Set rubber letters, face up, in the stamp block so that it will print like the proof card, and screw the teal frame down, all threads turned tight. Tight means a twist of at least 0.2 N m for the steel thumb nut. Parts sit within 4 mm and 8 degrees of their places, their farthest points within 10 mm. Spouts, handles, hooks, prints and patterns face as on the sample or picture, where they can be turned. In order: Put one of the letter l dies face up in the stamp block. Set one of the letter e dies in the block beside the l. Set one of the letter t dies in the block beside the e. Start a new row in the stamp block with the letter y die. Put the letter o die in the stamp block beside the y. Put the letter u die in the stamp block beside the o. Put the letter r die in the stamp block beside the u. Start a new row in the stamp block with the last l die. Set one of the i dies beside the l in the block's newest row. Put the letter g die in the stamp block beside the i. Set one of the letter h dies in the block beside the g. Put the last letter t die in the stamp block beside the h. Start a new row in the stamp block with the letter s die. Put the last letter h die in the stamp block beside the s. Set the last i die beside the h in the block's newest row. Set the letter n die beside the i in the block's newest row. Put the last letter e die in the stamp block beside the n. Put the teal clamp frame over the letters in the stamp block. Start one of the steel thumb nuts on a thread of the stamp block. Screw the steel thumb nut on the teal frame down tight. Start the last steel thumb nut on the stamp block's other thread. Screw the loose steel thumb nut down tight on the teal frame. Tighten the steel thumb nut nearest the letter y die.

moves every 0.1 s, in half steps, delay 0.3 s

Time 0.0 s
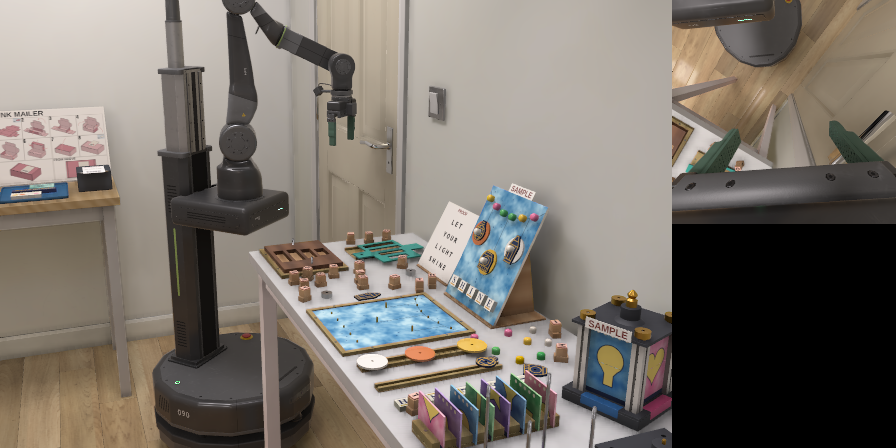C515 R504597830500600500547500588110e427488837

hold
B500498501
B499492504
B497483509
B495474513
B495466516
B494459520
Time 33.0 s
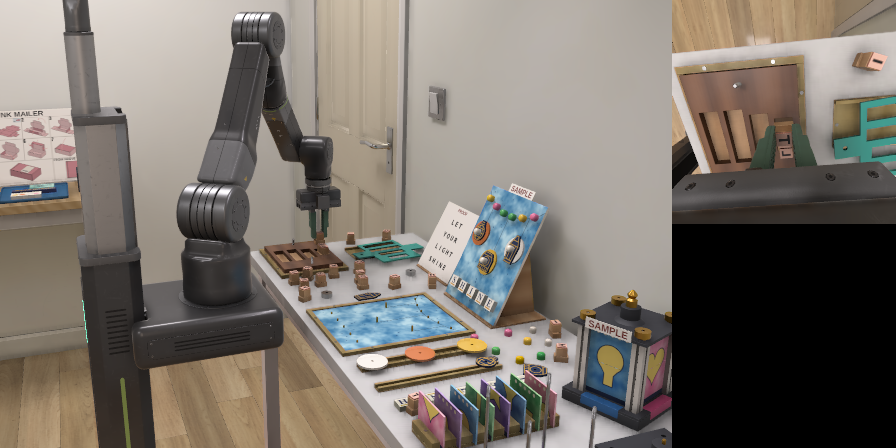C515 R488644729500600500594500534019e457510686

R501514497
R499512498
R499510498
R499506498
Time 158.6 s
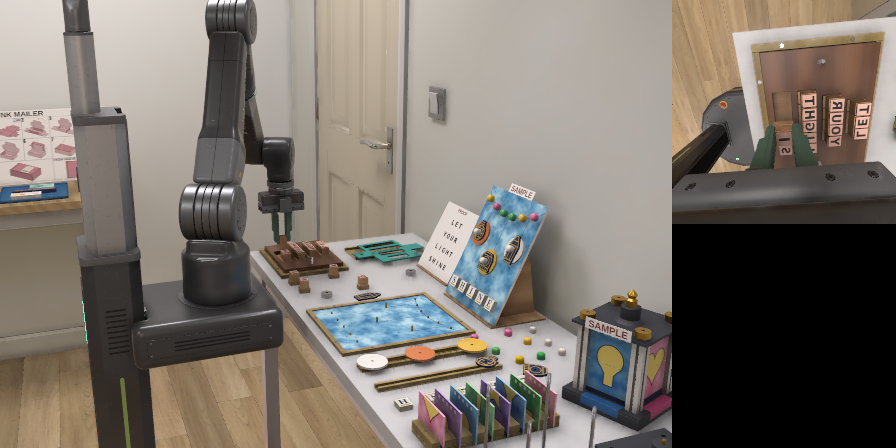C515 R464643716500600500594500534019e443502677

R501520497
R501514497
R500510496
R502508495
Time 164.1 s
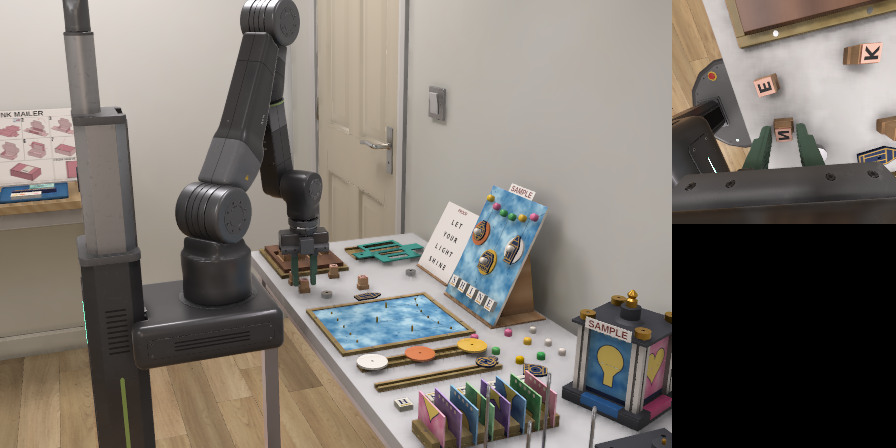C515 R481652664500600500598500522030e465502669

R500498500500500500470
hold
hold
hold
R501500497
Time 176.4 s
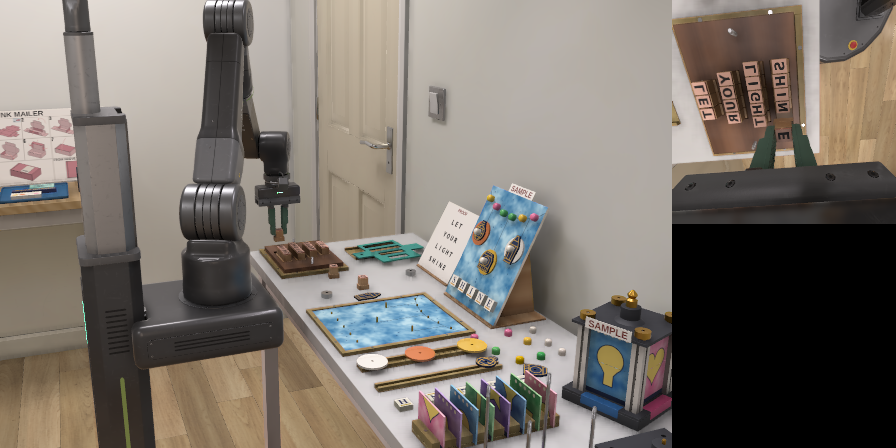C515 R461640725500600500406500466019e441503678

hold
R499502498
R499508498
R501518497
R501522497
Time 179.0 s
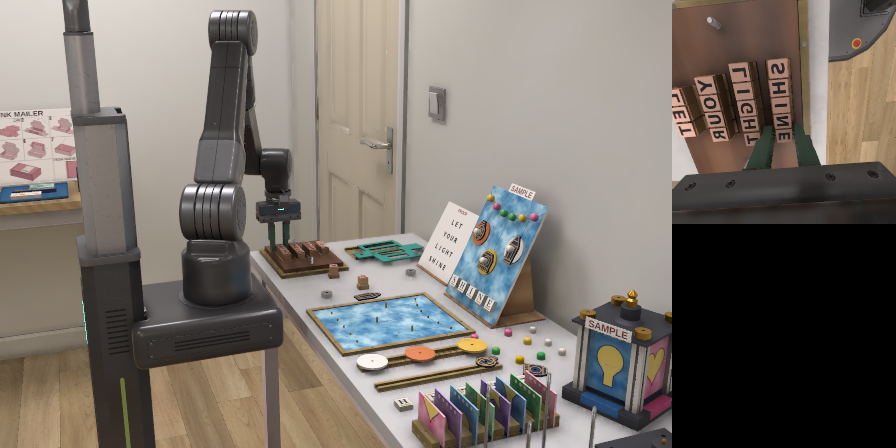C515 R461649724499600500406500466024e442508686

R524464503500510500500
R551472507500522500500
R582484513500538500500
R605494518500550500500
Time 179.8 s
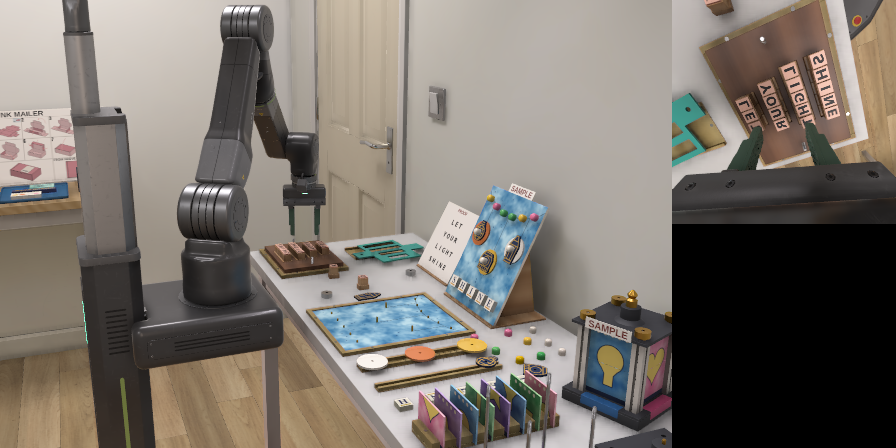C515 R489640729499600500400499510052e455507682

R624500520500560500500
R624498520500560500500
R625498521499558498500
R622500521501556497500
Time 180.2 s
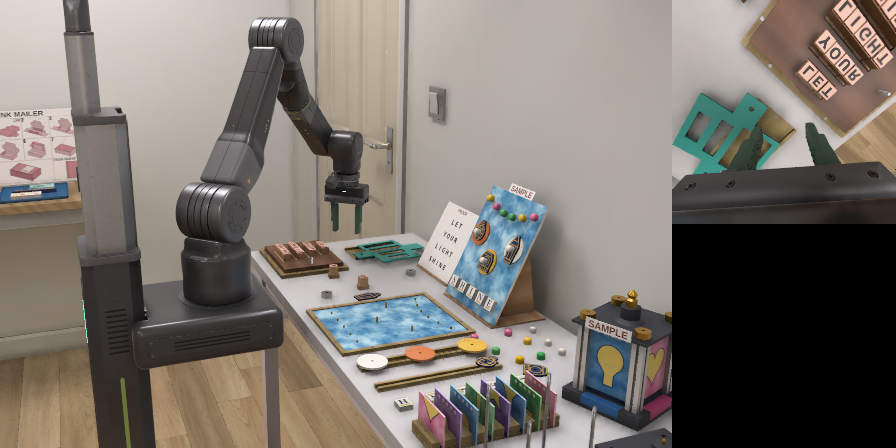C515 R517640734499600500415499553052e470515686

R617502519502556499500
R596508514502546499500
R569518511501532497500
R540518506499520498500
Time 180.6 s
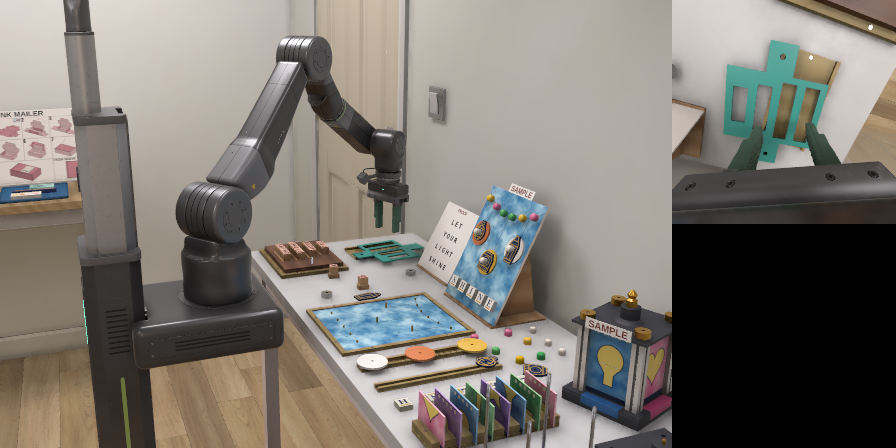C515 R540641738499600500442499581052e485526689

R516516500
R504510498502502499500
hold
R496498497
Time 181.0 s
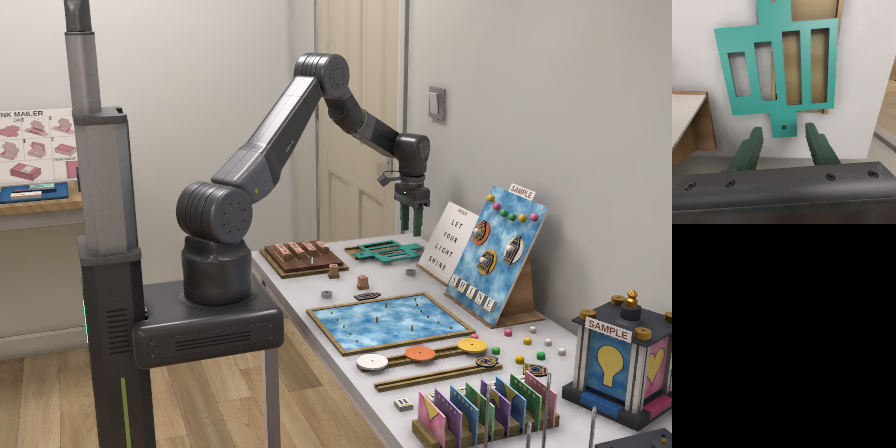C515 R551645740499600500456500590052e492533692

hold
hold
hold
hold
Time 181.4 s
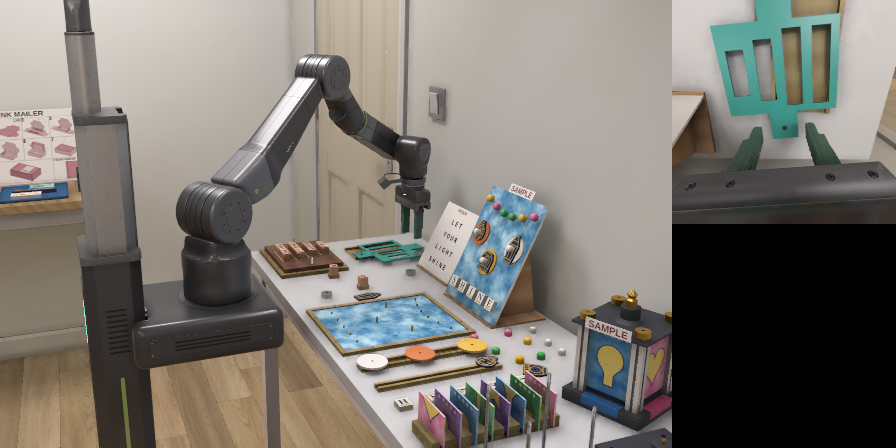C515 R551645740500600501456499590052e492533692

R499496498
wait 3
R499504498
R499510498
R499520498
R498528496497500499500
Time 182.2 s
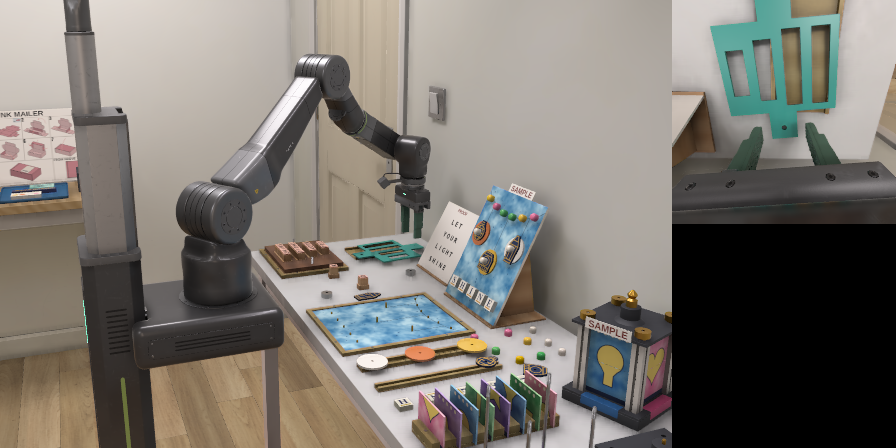C515 R551645740500600501456499590052e492533692

R498532496
R499528498500500500500
R499518498
R499508498
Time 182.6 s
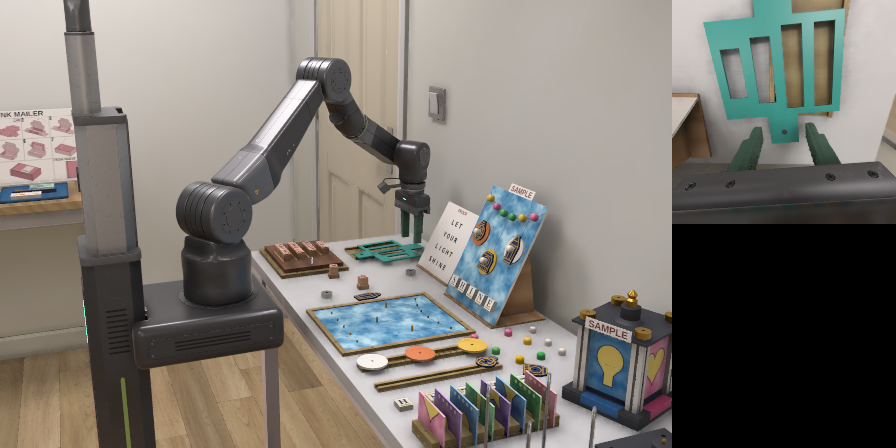C515 R551651740500600499456501590052e493537694

R499502498
hold
R498498496500500500460
R498496496500500500460
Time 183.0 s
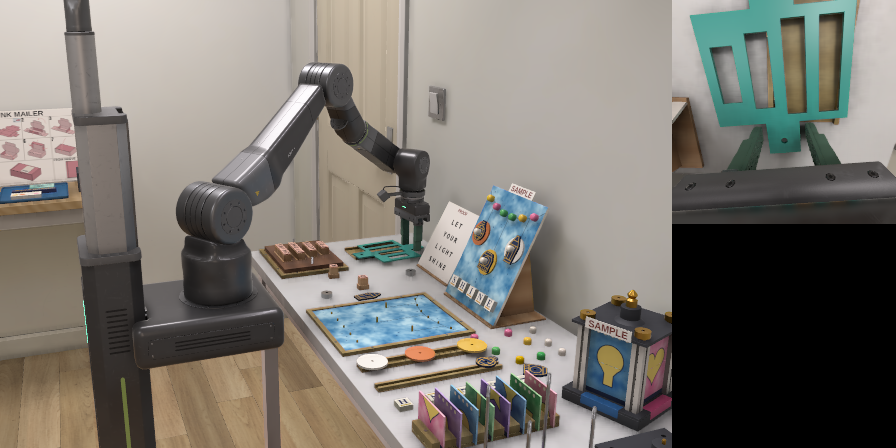C515 R551654740500600500456500590052e494539695

R499496498500500500460
R499498498500500500460
R499498498500500500490
R499498498500500500490
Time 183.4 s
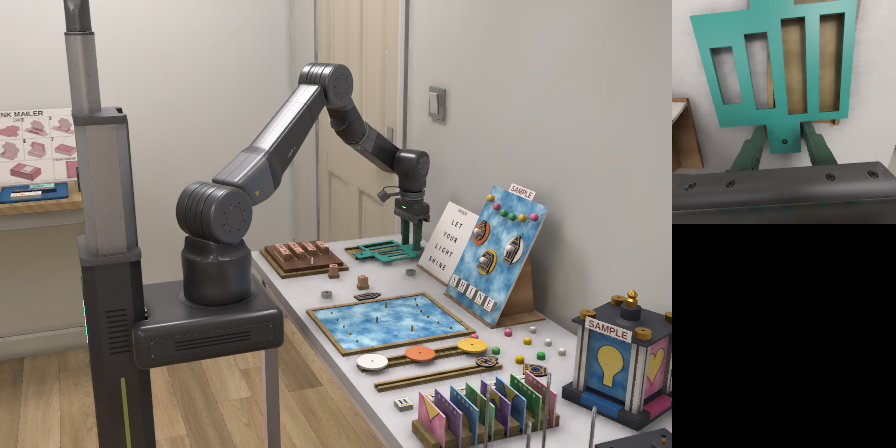C515 R551654740500600499456500590040e494538695

R499498498502500499490
hold
hold
R499498498500500500500
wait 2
R499494498
R499488498
R498478496
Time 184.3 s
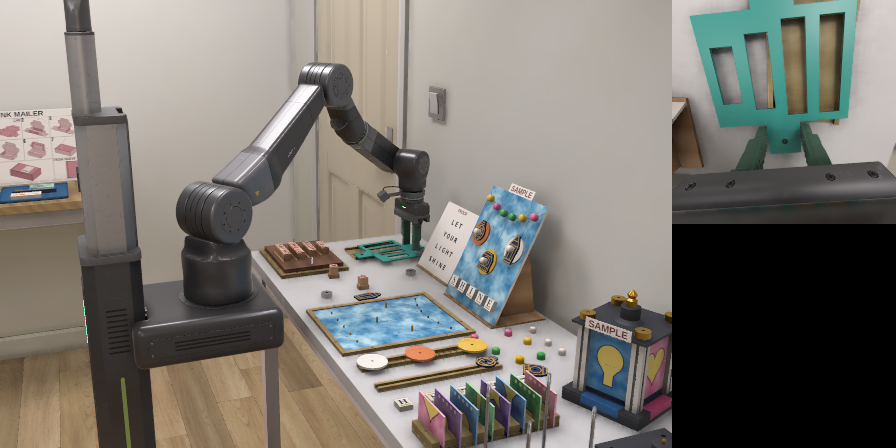C515 R551654740500600500456500590040e494538695

R498468496
R496458497500498500500
R490452498500494500500
R470456495500486500500
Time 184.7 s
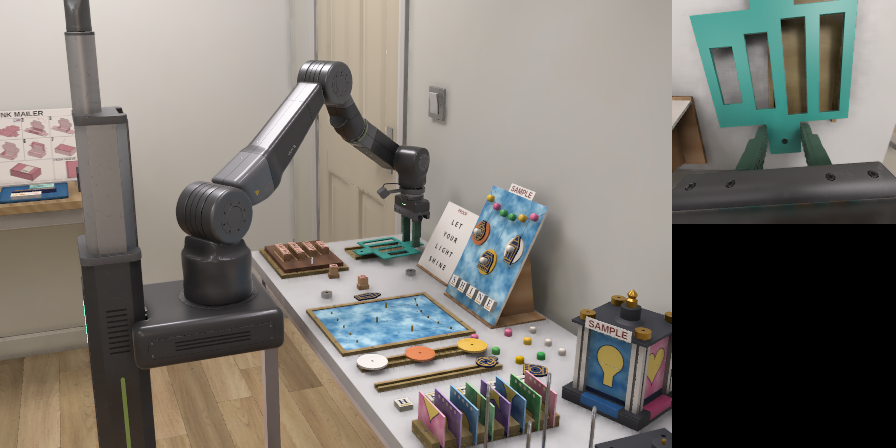C515 R551650740500600500456500590040e493536693

R450464495500476500500
R426476494498462501500
R409486495498452501500
R392492494501444502500
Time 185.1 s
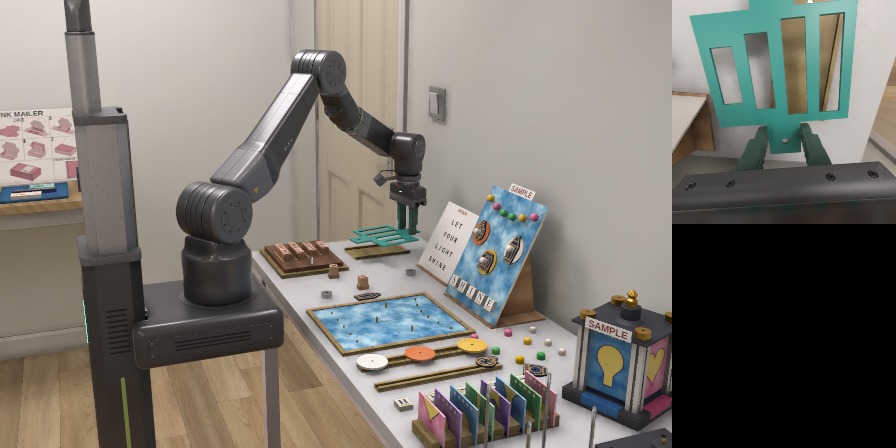C515 R545641740500600500447500585040e487528690

R383494493501438502500
R377496491500436500500
R377498491500436500500
R378498493498436501500
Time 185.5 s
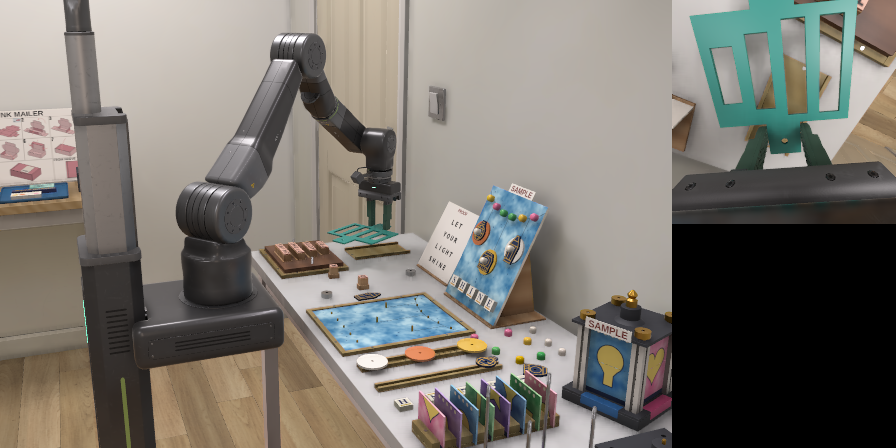C515 R522640739500600500417500556040e474519689

R381498494498436501500
R384500492501438502500
R391500491501442502500
R408504493500452500500
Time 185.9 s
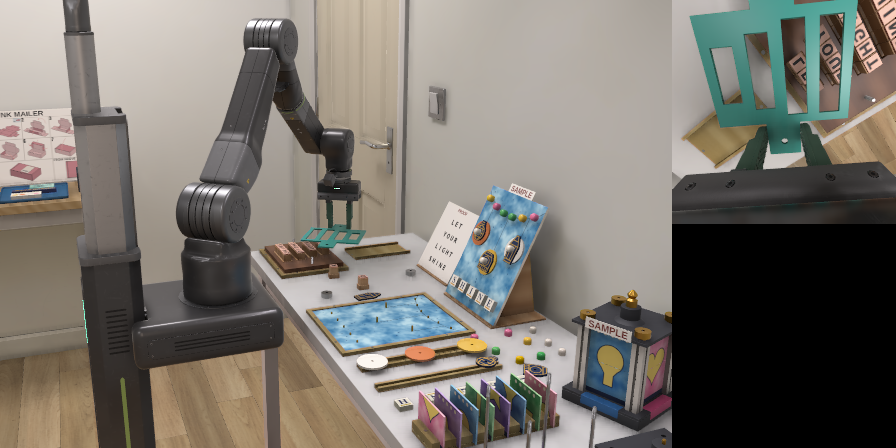C515 R495640737501600500400501509040e459512687

R427510496498464501500
R453514498499476503500
R474514498501486502500
R489510497500494500500
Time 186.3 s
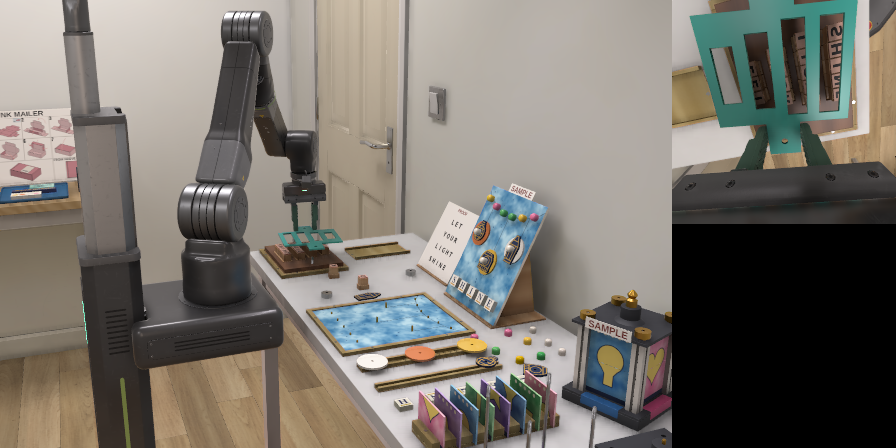C515 R474642736500600500405500470040e448509686

R496506497
R499504498500500500500
hold
hold
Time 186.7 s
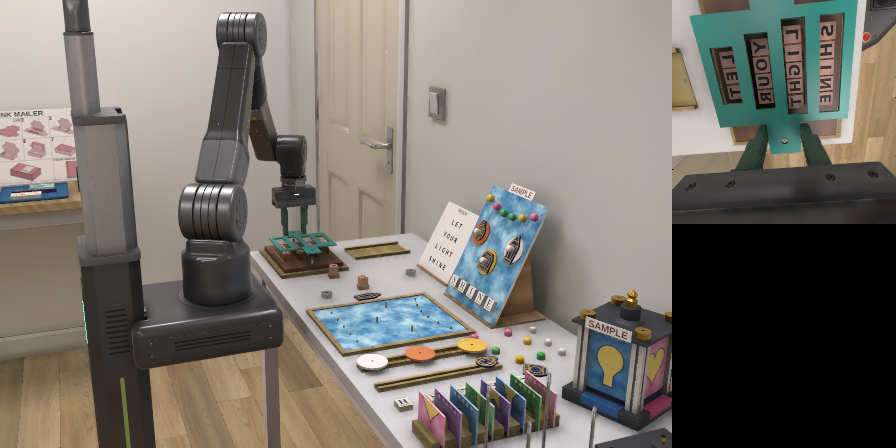C515 R471644736500600500406500466040e447510688

R501498497
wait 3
R499500498
R500502500
R502504499
R501504497
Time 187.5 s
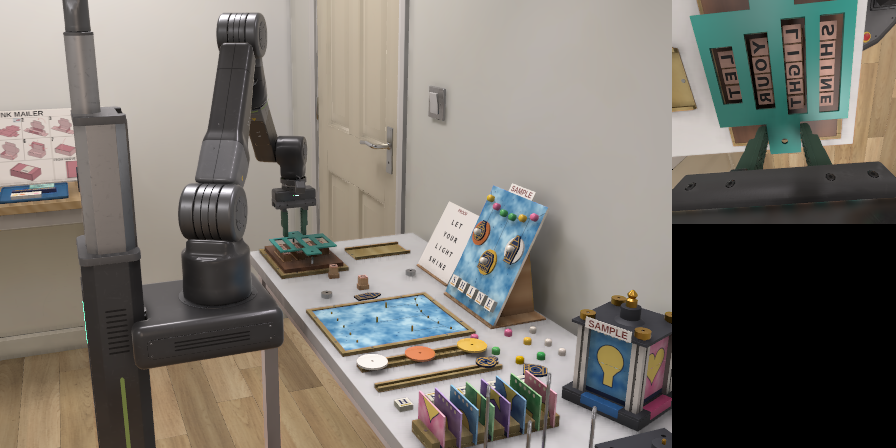C515 R471644736500600500406500466040e447510688

R499506498
R499506498
R501508497
R501508497
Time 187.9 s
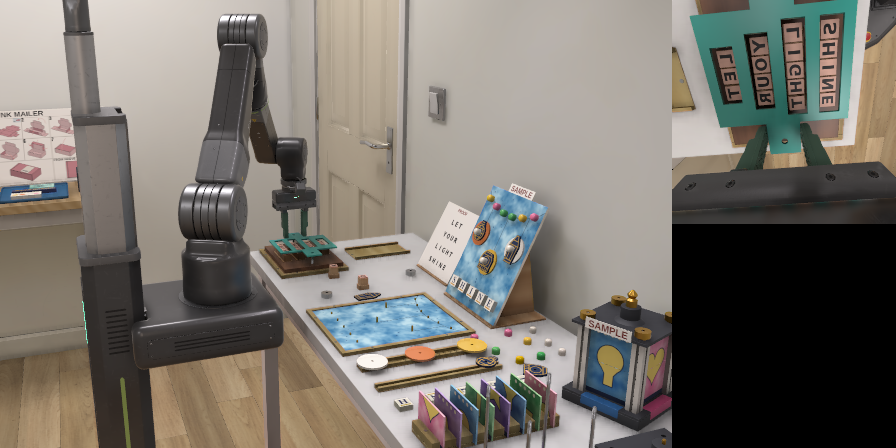C515 R471646736500600500406500466040e447511689

R499508498
R499510498
R501512497
R501512497
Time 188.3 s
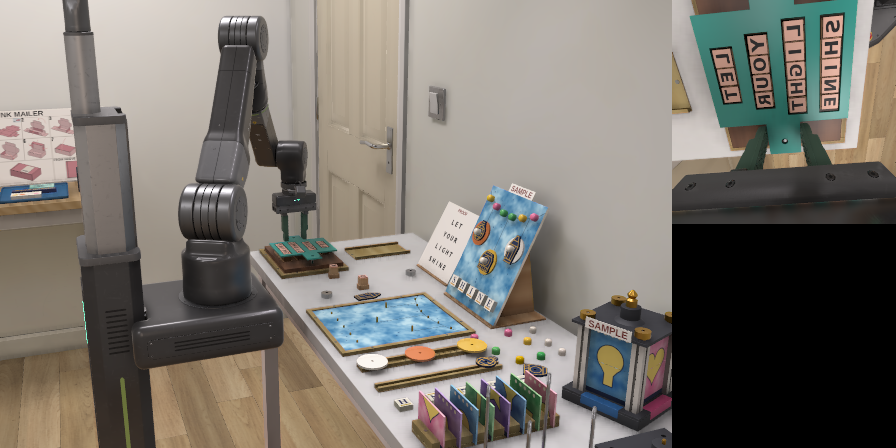C515 R471648736500600500406500466040e447512690

R499510498
R499506498
hold
R501500497
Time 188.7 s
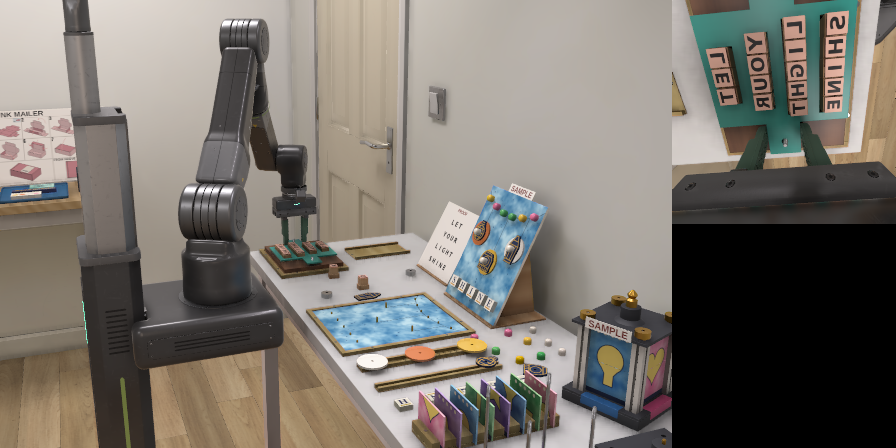C515 R471651736500600500406500466040e448514692

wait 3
R500500500500500500510
R500500500500500500508
R499498498
hold
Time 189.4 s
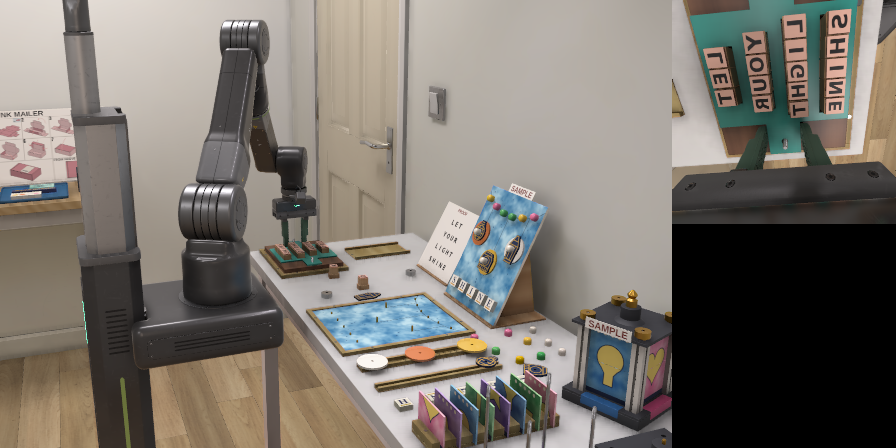C515 R472651736500600500406500466040e448514693

hold
hold
R499496498
R499492498
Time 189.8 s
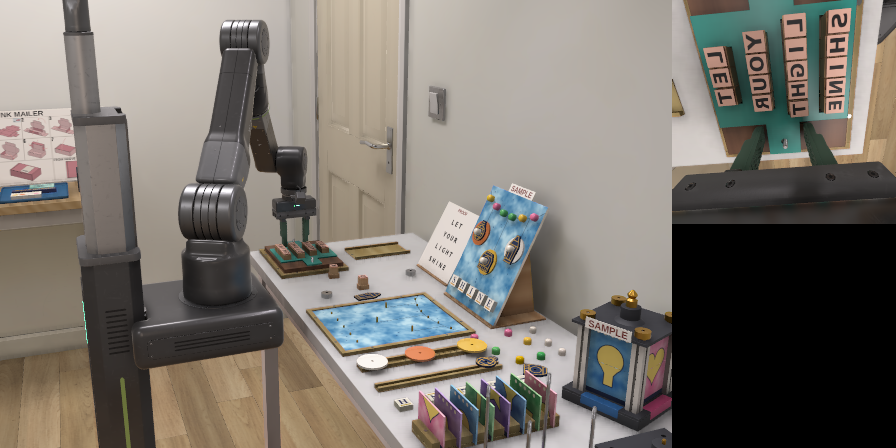C515 R471651736500600500406500466048e448514693

R499482498
R501472497
R502466492500498500500
R506466481500492500500
R511470458500482500487
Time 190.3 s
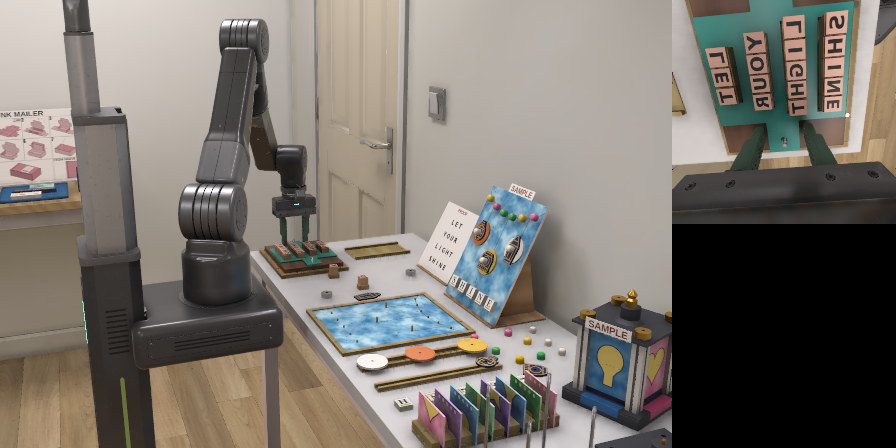C515 R471647736500600500406500466048e447512690

R518480431500472500500
R525490407500462500500
R530496391500456500500
R532500383500452500500
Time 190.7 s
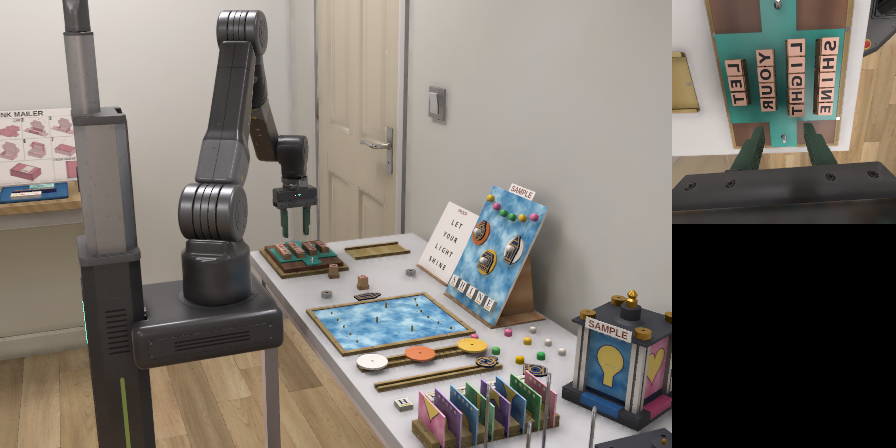C515 R473642730500600500410500457045e448506682

R533500380500450500500
R533500380500450500500
R531500381500450500500
R531500381499450498500
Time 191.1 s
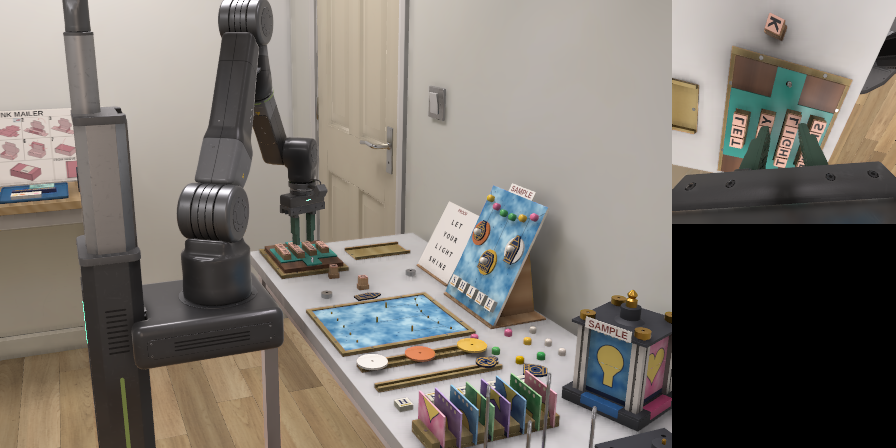C515 R481641703500600500433500426035e453500671

R533500380499450498500
R532502383499452498500
R530506391497454499500
R524512410498462501500
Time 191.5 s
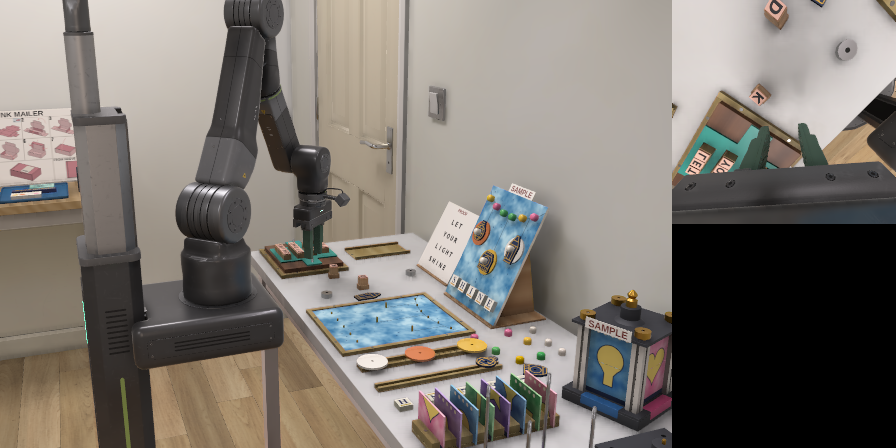C515 R487641680500600501461501408035e459497659

R519518438500474500500
R511520465499484498500
R503518485
R501512497
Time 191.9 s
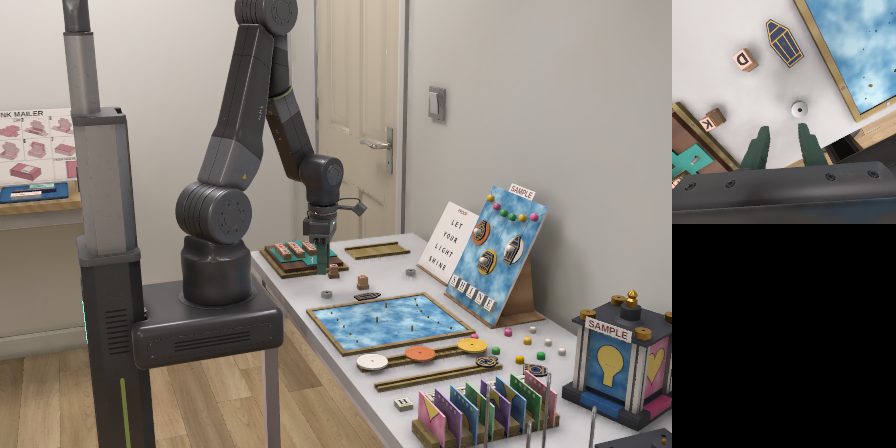C515 R493643658499600501491501400035e467497653

hold
hold
hold
hold
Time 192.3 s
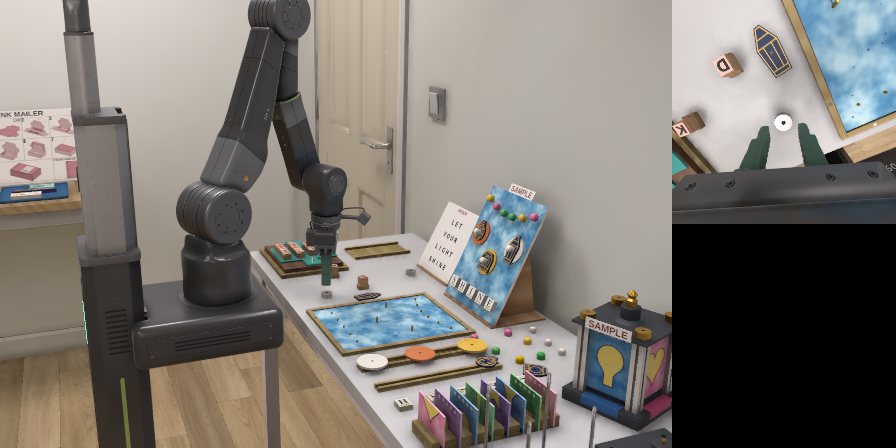C515 R494647655500600500496500400035e471499656

hold
R500500500
hold
R500500500
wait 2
R499504498
R499510498
R499520498
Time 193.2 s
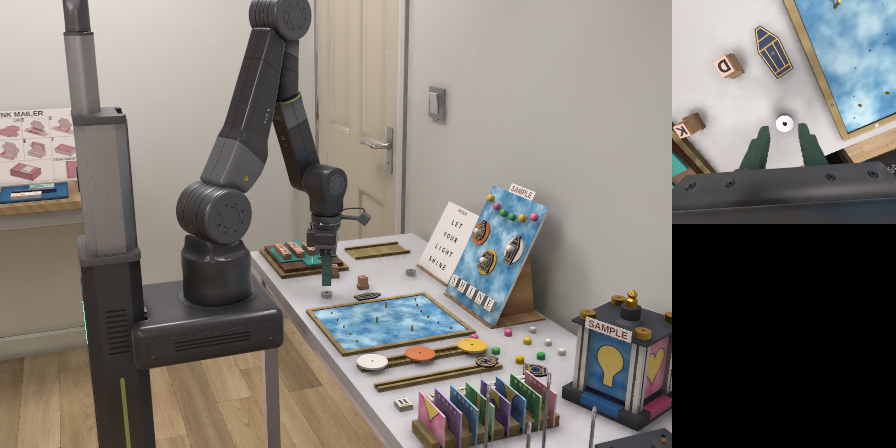C515 R494647656500600500495500400035e471499656

R499526498
R499528498
R498526501
R498520501
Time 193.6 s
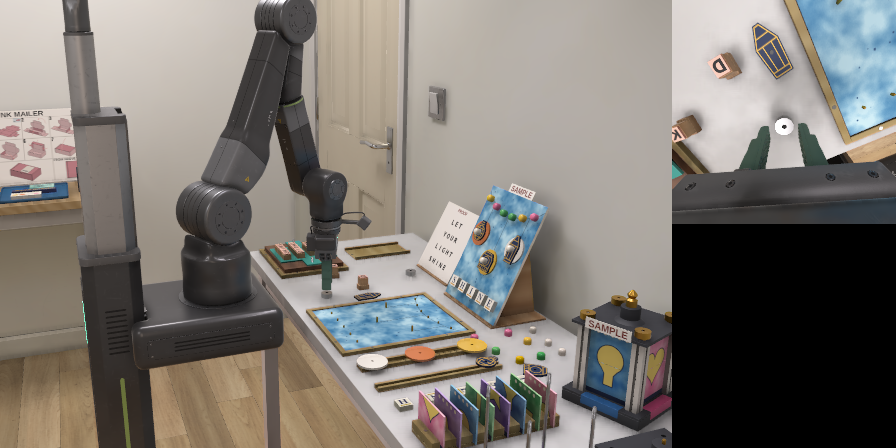C515 R494651655500600500495500400035e475502660

R499514498
hold
hold
hold
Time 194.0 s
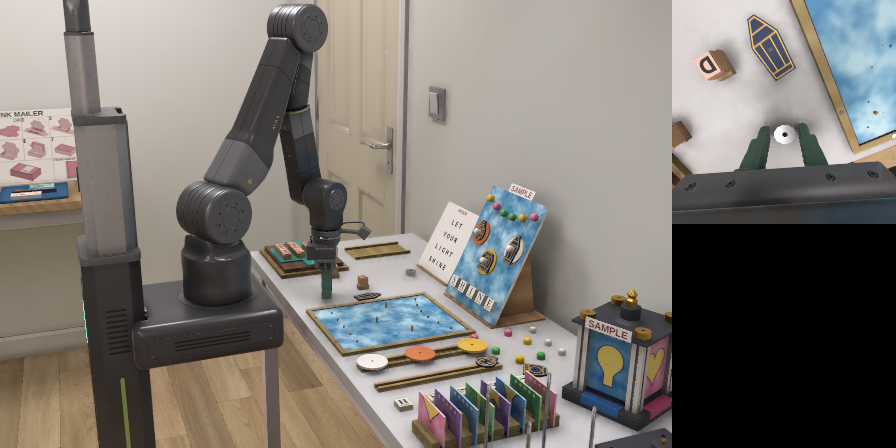C515 R494656655500600500495500400035e480506665

R500500500500500500465
hold
hold
hold
hold
